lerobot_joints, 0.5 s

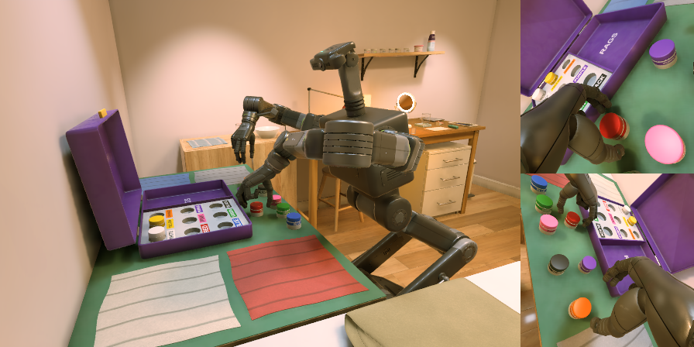R joints 128 80 -91 130 103 -68 7, 411 -243 124, 0 0 -100, 71 70 0, 61, tips 15 9 124, 24 85 125, 6 85 125, -10 40 67, -22 39 60. L joints 122 31 -104 127 61 -67 80, 457 20 40, 2 0 -100, -91 42 -2, 61, tips 15 -8 124, 24 -86 125, 7 -84 125, -10 -40 66, -21 -39 60. Torso joints 129. Base. Camera 711 907 440, -28 -91 -31, -95 31 -4
{"right_j1.pos": 127.6, "right_j2.pos": 80.2, "right_j3.pos": -90.8, "right_j4.pos": 129.8, "right_j5.pos": 102.9, "right_j6.pos": -67.6, "right_j7.pos": 7.2, "right_grip.pos": 64, "right_thumb_x.pos": 15.1, "right_thumb_y.pos": 8.8, "right_thumb_z.pos": 124.3, "right_index_x.pos": 23.7, "right_index_y.pos": 84.9, "right_index_z.pos": 125.3, "right_middle_x.pos": 6.2, "right_middle_y.pos": 85.2, "right_middle_z.pos": 125.4, "right_ring_x.pos": -10.0, "right_ring_y.pos": 40.3, "right_ring_z.pos": 66.5, "right_little_x.pos": -21.5, "right_little_y.pos": 38.9, "right_little_z.pos": 59.6, "left_j1.pos": 122.3, "left_j2.pos": 31.2, "left_j3.pos": -103.8, "left_j4.pos": 127.0, "left_j5.pos": 61.3, "left_j6.pos": -66.9, "left_j7.pos": 80.2, "left_grip.pos": 64, "left_thumb_x.pos": 15.0, "left_thumb_y.pos": -8.2, "left_thumb_z.pos": 124.3, "left_index_x.pos": 24.1, "left_index_y.pos": -85.5, "left_index_z.pos": 125.4, "left_middle_x.pos": 6.8, "left_middle_y.pos": -83.6, "left_middle_z.pos": 125.4, "left_ring_x.pos": -9.8, "left_ring_y.pos": -40.0, "left_ring_z.pos": 65.9, "left_little_x.pos": -21.3, "left_little_y.pos": -39.3, "left_little_z.pos": 59.7, "t1.pos": 128.9, "forward.pos": 0.0, "left.pos": 0.0, "turn_left.pos": 0.0}

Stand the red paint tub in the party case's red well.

{"right_j1.pos": 127.6, "right_j2.pos": 80.3, "right_j3.pos": -90.7, "right_j4.pos": 129.8, "right_j5.pos": 102.9, "right_j6.pos": -67.7, "right_j7.pos": 7.2, "right_grip.pos": 64, "right_thumb_x.pos": 15.2, "right_thumb_y.pos": 8.5, "right_thumb_z.pos": 124.3, "right_index_x.pos": 23.7, "right_index_y.pos": 85.1, "right_index_z.pos": 125.3, "right_middle_x.pos": 6.0, "right_middle_y.pos": 85.1, "right_middle_z.pos": 125.3, "right_ring_x.pos": -10.1, "right_ring_y.pos": 40.4, "right_ring_z.pos": 66.7, "right_little_x.pos": -21.0, "right_little_y.pos": 39.3, "right_little_z.pos": 59.2, "left_j1.pos": 122.3, "left_j2.pos": 31.3, "left_j3.pos": -103.8, "left_j4.pos": 126.7, "left_j5.pos": 61.8, "left_j6.pos": -66.9, "left_j7.pos": 80.0, "left_grip.pos": 22, "left_thumb_x.pos": 15.0, "left_thumb_y.pos": -24.4, "left_thumb_z.pos": 124.4, "left_index_x.pos": 24.1, "left_index_y.pos": -68.6, "left_index_z.pos": 125.5, "left_middle_x.pos": 6.3, "left_middle_y.pos": -69.2, "left_middle_z.pos": 125.6, "left_ring_x.pos": -9.9, "left_ring_y.pos": -40.1, "left_ring_z.pos": 65.3, "left_little_x.pos": -20.7, "left_little_y.pos": -39.5, "left_little_z.pos": 59.0, "t1.pos": 128.8, "forward.pos": 0.1, "left.pos": -0.1, "turn_left.pos": 0.0}
